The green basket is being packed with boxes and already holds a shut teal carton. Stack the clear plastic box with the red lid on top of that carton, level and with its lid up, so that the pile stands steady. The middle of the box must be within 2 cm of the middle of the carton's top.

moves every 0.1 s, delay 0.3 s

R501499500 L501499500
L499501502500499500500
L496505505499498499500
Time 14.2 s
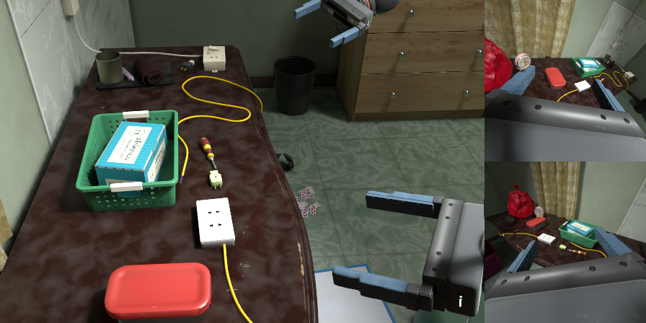C537 R536603505420515442440475576110e640613646 L528597344414521546545494589110e665673312

L490513512499496497500
L483521519498494494500
L476529525498492493500
L473533527497491492500
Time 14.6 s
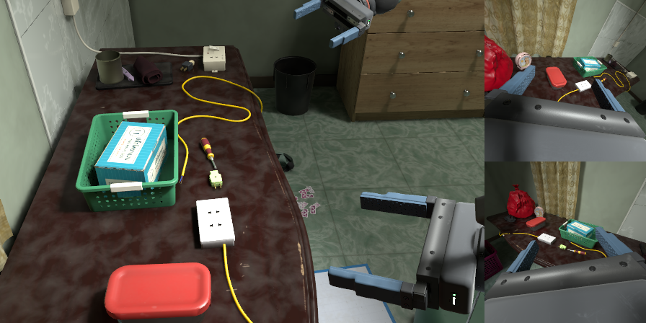C537 R536603505420515442440475576110e640613646 L526600346413524543542494590110e664674313

L472535527497491491500e473511524
L472535526497491492500
L470537526497490492500
L470536524497490491500
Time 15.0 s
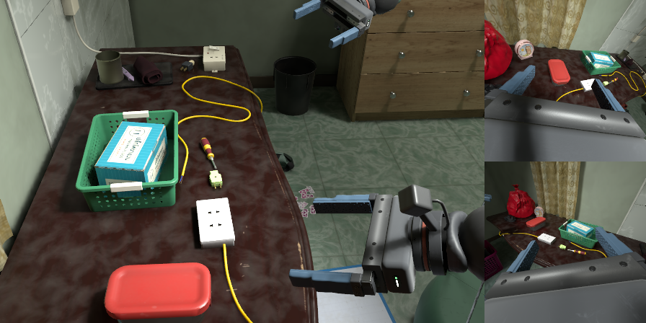C537 R536603505420515442440475576110e640613645 L514614357412536530530493595110e655677320

L469535522497490491500
L468537521497490491500
L467537518497490492500
L467536515497491492500
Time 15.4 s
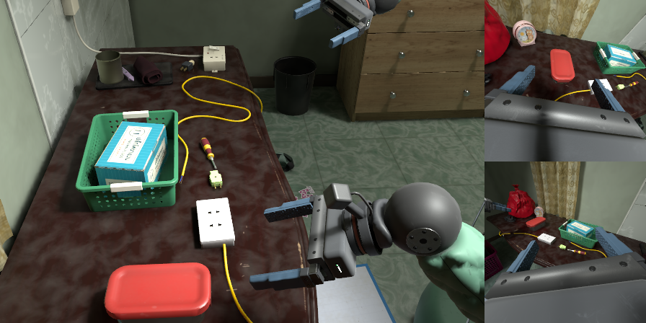C537 R536603505420515442440475576110e640613646 L502628367413546518517494598110e646681329

L469532510498492493500
L473528505498492493500
L480519502498494495500e480492504
L487512500499496497500e486487491
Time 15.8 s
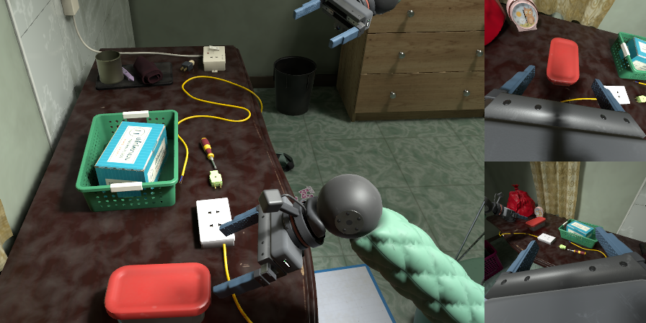C537 R536603505420515442440475576110e640613646 L485647375419558502501498600110e632683344

L494505498e492490490
hold
hold
hold
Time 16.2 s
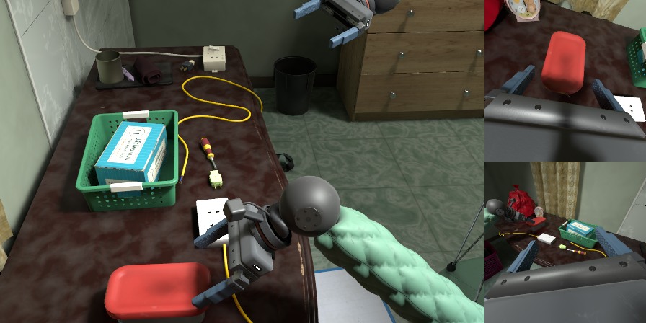C537 R536603505420515442440475576110e640613646 L479653375422563495494500600110e626679342

hold
hold
hold
L502498497
hold
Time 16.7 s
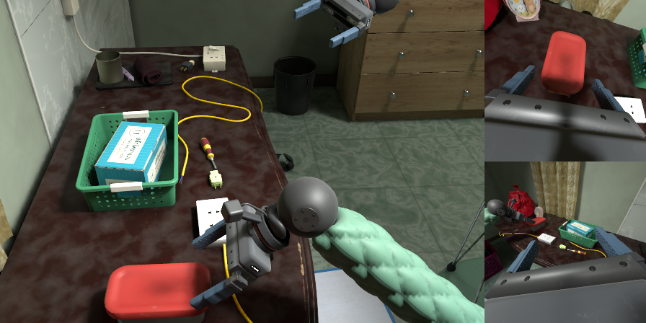C537 R536603505420515442440475576110e640613646 L478653376422563496494500600110e626679342

hold
hold
L498500500
L495504500
L489509499
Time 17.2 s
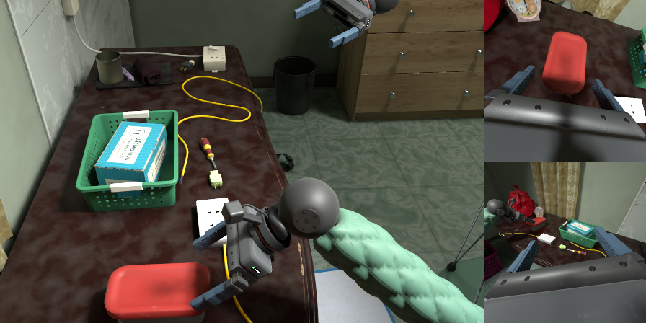C537 R536603505420515442440475576110e640613646 L479653375422562496494500600110e626679342

L484514498e490495503
L479517498e488493502
L478518498500500500500e487493503
L481515499e488494504
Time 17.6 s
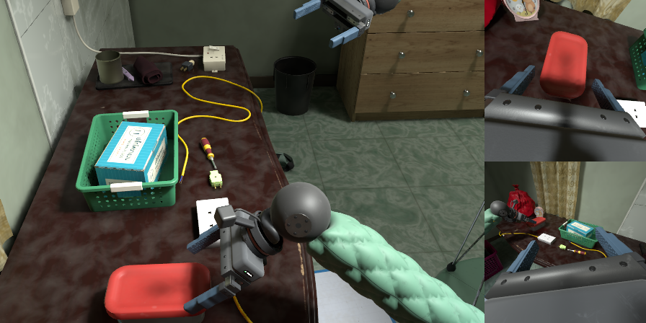C537 R536603505420515442440475576110e640613646 L474657375422563496495500600110e624678343

L486511498e489495504
L491507499
L495503499
L498500499
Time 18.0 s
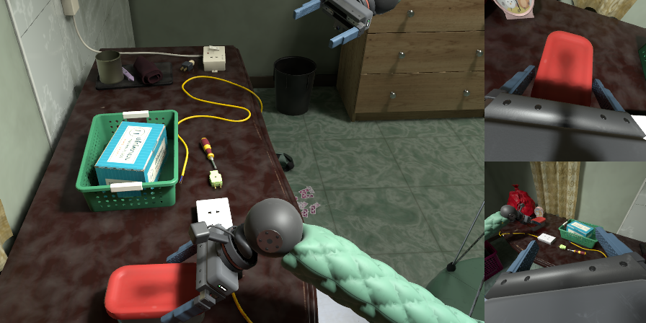C537 R536603505420515442440475576110e640613646 L465664375422563496494500600110e621676343

hold
hold
L501499499500500500485
hold
hold
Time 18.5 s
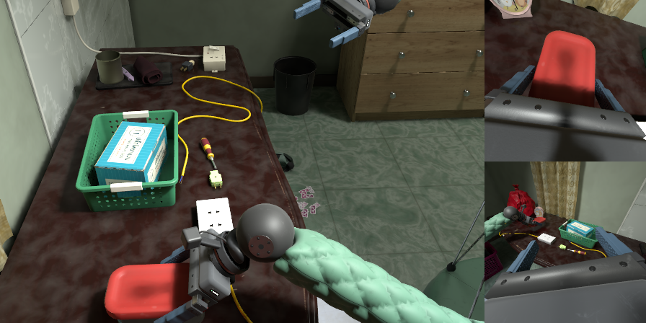C537 R536603505420515442440475576110e640613646 L464666375422563496495500600110e620676344

L501498499
hold
hold
hold
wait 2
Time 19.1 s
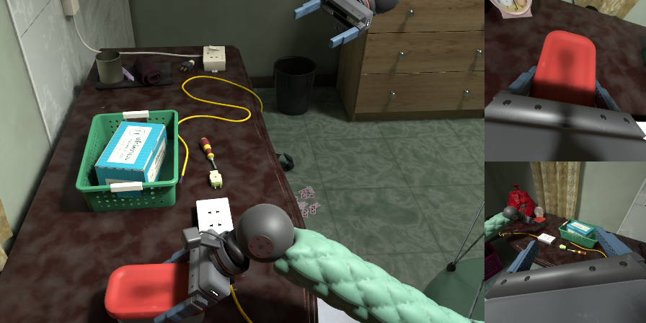C537 R536603505420515442440475576110e640613646 L464666375422563496495500600097e620676344

L501498500
hold
L501498500
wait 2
L501492500
L501483500
L500470500
L500459502e482484496
L498452510e476473487
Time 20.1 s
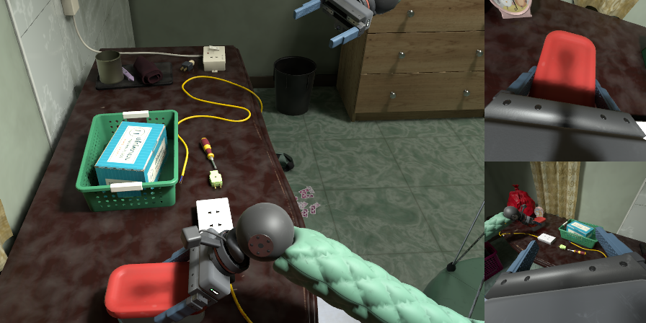C537 R536603505420515442440475576110e640613646 L464665375422563496495500600097e619675344

L496449518e471468489
L492455529500502500500e468466493
L489464539500503500500e467470503
L487477545500503500500e468472507
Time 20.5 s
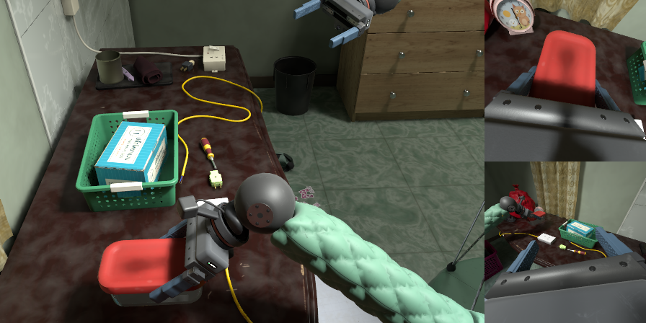C537 R536603505420515442440475576110e640613646 L463649377422563496495500600097e613668340

L486485551501504500500e469479517
L485492552501504500500e472481520
R502498499 L485497554500504500500e472481521
L486498552500504501500e474484525
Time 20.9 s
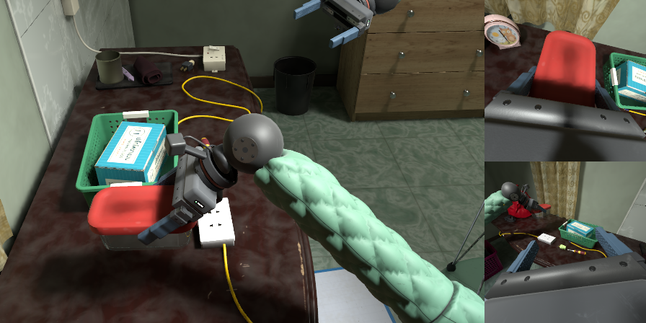C537 R536603505420515442440475576110e640613646 L457634396422563498498501600097e597653341

L486499552501504501500e474481524
L485497553501504500500e474481528
L486497552500504500500e473479529
L486498554500504500500e474477530
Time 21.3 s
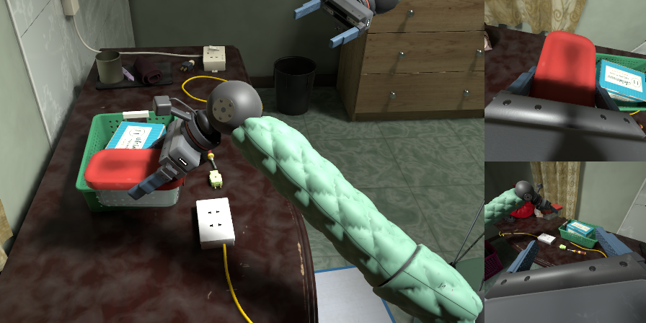C537 R536603505420515442440475576110e640612646 L450633419422563503504500600097e586645350

L485497551500503500500e476479533
L486499552500503500500e476476533
L487502551501503501500e478477533
L488504543501502501500e481477530
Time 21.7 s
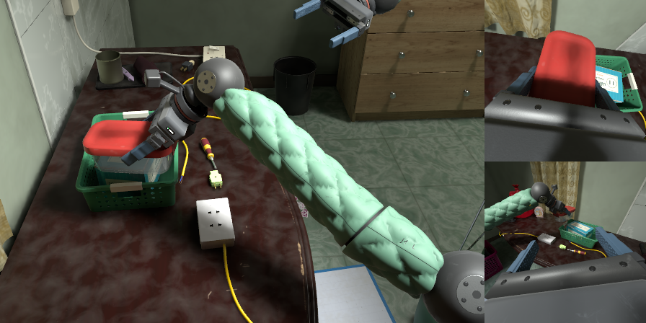C537 R536603505420515442440475576110e640613646 L443633443423563507509500600097e575636362

L491508533500501500500e486483527
L495509519e492493520
L499509508
L501505501
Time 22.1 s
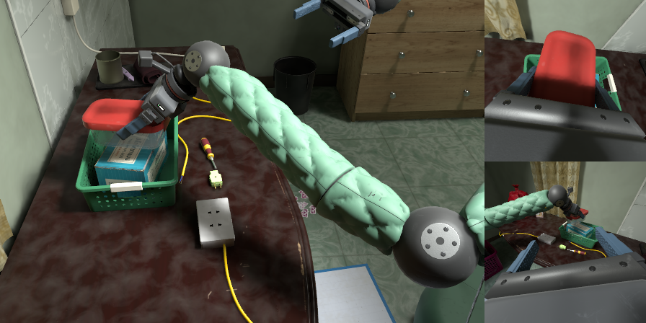C537 R536603505420515442440475576110e640613646 L437635463423563510513500599097e568627372

hold
hold
hold
L501502499
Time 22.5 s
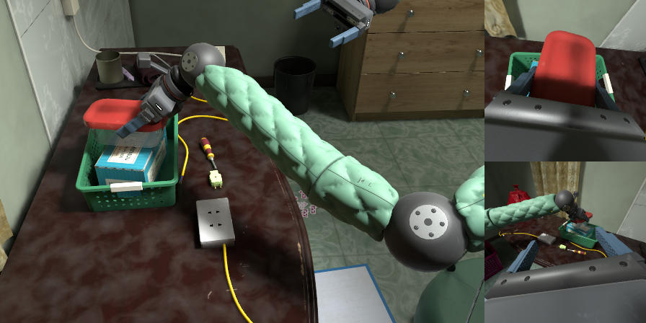C537 R536603505420515442440475576110e640613646 L436639467423563510513500599097e567627374

L501506499
L501507499
L501506499
L502503499
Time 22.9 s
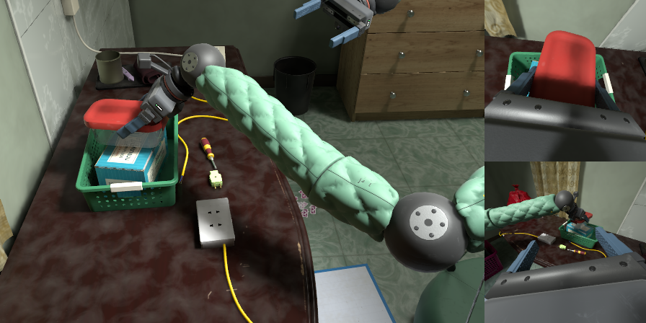C537 R536603505420515442440475576110e640613646 L436640467423563510513500599097e568628374

L502501499
hold
hold
L501498499500500500513
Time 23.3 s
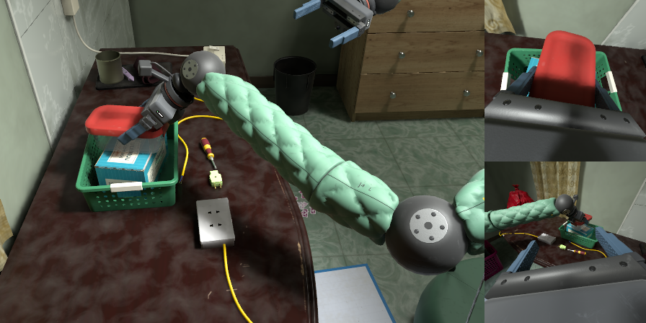C537 R536603505420515442440475576110e640613645 L436643467423563510513500599097e568629374

hold
hold
hold
L502498499
L505495498
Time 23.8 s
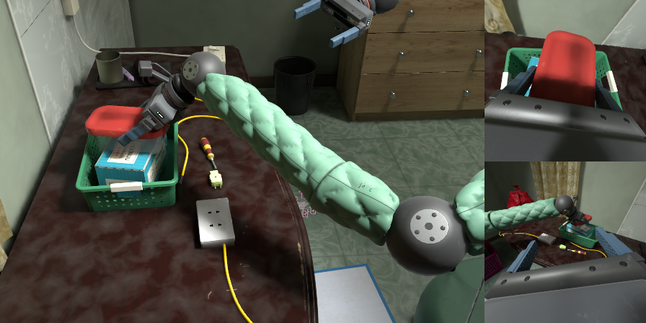C537 R536603505420515442440475576110e640613645 L436643467423563510513500599110e568629374

L510491498
L518483497
L525476496
L531469495
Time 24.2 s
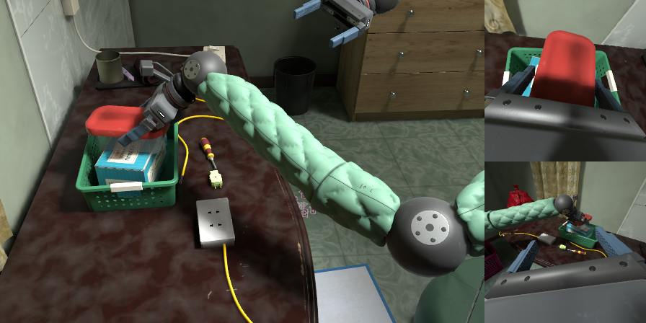C537 R536603505420515442440475576110e640613645 L437642467423563510513500599110e568629374

L533465495
L533462496
L531462495
L526467496
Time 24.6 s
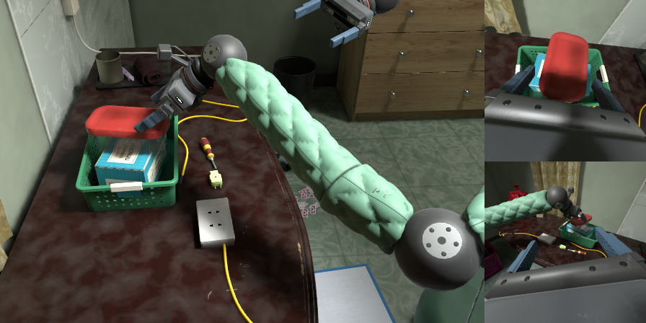C537 R536603505420515442440475576110e640613646 L448632465423563510513500599110e570629367

L520474496
L514482498
L509487499
L504493499
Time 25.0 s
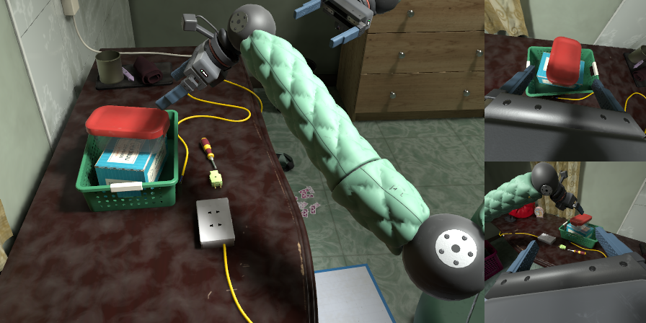C537 R536603505420515442440475576110e640613646 L461617464423563510513500599110e570625360

hold
hold
hold
hold
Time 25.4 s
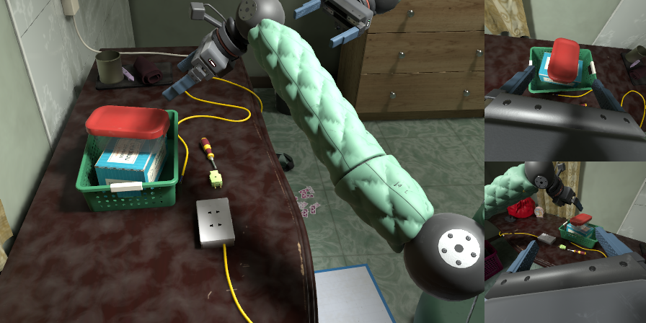C537 R536603505420515442440475576110e640613646 L463614463423563510513500599110e570624359

hold
hold
hold
hold
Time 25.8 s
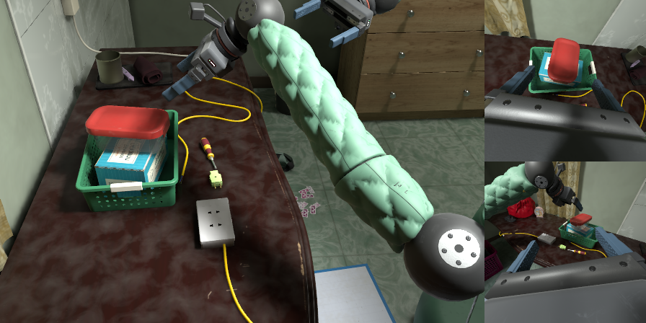C537 R536603505420515442440475576110e640613646 L463614463423563510513500599110e570624359

hold
hold
hold
hold
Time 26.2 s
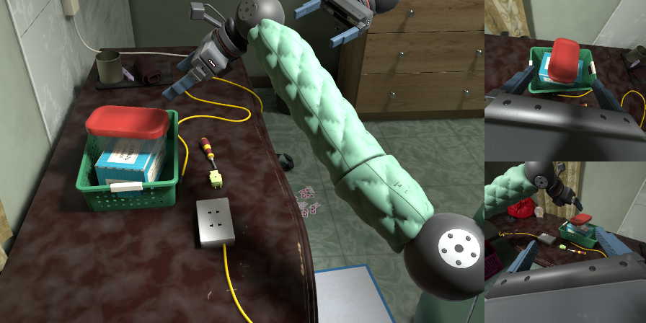C537 R536603505420515442440475576110e640613646 L463614463423563510513500599110e570624359

done
